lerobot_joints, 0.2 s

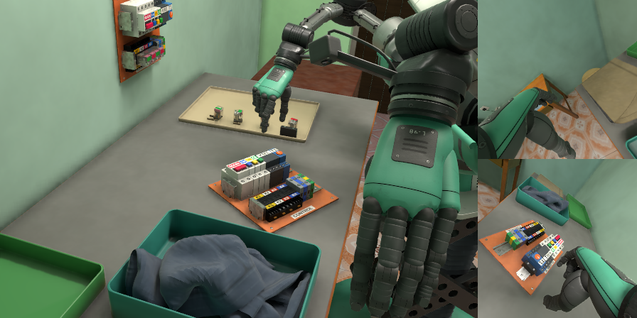R joints 139 69 -120 130 95 -49 13, 444 -137 126, -1 0 -100, 67 74 -1, 43, tips 15 7 124, 15 86 126, 6 43 74, -10 40 66, -21 39 59. L joints 130 78 -80 85 55 -111 55, 470 577 326, -1 1 -100, -42 -91 0, 96, tips 15 12 123, 21 -106 124, 4 -106 125, -13 -107 122, -28 -104 102. Torso joints 167. Base. Camera 641 903 628, -9 -86 -50, -100 8 4
{"right_j1.pos": 139.5, "right_j2.pos": 68.9, "right_j3.pos": -120.1, "right_j4.pos": 130.4, "right_j5.pos": 94.7, "right_j6.pos": -49.5, "right_j7.pos": 13.1, "right_grip.pos": 45, "right_thumb_x.pos": 15.4, "right_thumb_y.pos": 6.7, "right_thumb_z.pos": 124.3, "right_index_x.pos": 14.8, "right_index_y.pos": 86.1, "right_index_z.pos": 125.8, "right_middle_x.pos": 6.0, "right_middle_y.pos": 43.4, "right_middle_z.pos": 74.3, "right_ring_x.pos": -9.8, "right_ring_y.pos": 40.3, "right_ring_z.pos": 65.8, "right_little_x.pos": -21.4, "right_little_y.pos": 39.2, "right_little_z.pos": 59.5, "left_j1.pos": 130.3, "left_j2.pos": 77.8, "left_j3.pos": -80.1, "left_j4.pos": 85.5, "left_j5.pos": 54.8, "left_j6.pos": -110.7, "left_j7.pos": 54.9, "left_grip.pos": 100, "left_thumb_x.pos": 15.1, "left_thumb_y.pos": 12.0, "left_thumb_z.pos": 123.1, "left_index_x.pos": 21.1, "left_index_y.pos": -105.7, "left_index_z.pos": 124.2, "left_middle_x.pos": 4.0, "left_middle_y.pos": -106.2, "left_middle_z.pos": 125.3, "left_ring_x.pos": -12.5, "left_ring_y.pos": -106.9, "left_ring_z.pos": 121.6, "left_little_x.pos": -28.1, "left_little_y.pos": -104.4, "left_little_z.pos": 102.2, "t1.pos": 167.2, "forward.pos": 0.0, "left.pos": 0.0, "turn_left.pos": 0.0}

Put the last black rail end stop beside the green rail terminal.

{"right_j1.pos": 134.9, "right_j2.pos": 72.4, "right_j3.pos": -116.5, "right_j4.pos": 124.0, "right_j5.pos": 112.5, "right_j6.pos": -53.6, "right_j7.pos": -21.1, "right_grip.pos": 45, "right_thumb_x.pos": 15.3, "right_thumb_y.pos": 6.6, "right_thumb_z.pos": 124.3, "right_index_x.pos": 14.8, "right_index_y.pos": 86.3, "right_index_z.pos": 125.8, "right_middle_x.pos": 6.0, "right_middle_y.pos": 43.4, "right_middle_z.pos": 73.8, "right_ring_x.pos": -9.8, "right_ring_y.pos": 40.3, "right_ring_z.pos": 65.6, "right_little_x.pos": -21.3, "right_little_y.pos": 39.4, "right_little_z.pos": 59.1, "left_j1.pos": 130.3, "left_j2.pos": 77.8, "left_j3.pos": -80.1, "left_j4.pos": 85.5, "left_j5.pos": 54.8, "left_j6.pos": -110.7, "left_j7.pos": 54.9, "left_grip.pos": 100, "left_thumb_x.pos": 15.1, "left_thumb_y.pos": 12.0, "left_thumb_z.pos": 123.1, "left_index_x.pos": 21.1, "left_index_y.pos": -105.7, "left_index_z.pos": 124.2, "left_middle_x.pos": 4.0, "left_middle_y.pos": -106.2, "left_middle_z.pos": 125.3, "left_ring_x.pos": -12.5, "left_ring_y.pos": -106.9, "left_ring_z.pos": 121.6, "left_little_x.pos": -28.1, "left_little_y.pos": -104.4, "left_little_z.pos": 102.2, "t1.pos": 167.2, "forward.pos": 0.0, "left.pos": 0.0, "turn_left.pos": 0.0}
